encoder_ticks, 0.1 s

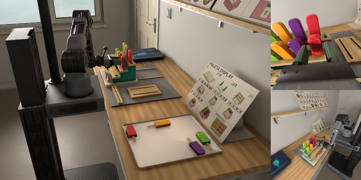R joints -76 53 108 -102 80 -18, 348 403 178, 100 1 -9, 1 -100 0, 48. Torso joints 579. Base. Camera 67 -1210 775, 21 87 -45, 97 -25 -1
1186,2650,3281,884,2960,1842,48,579,0,0,2048

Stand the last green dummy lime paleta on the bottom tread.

1166,2609,3308,906,2964,1829,48,579,0,0,2048
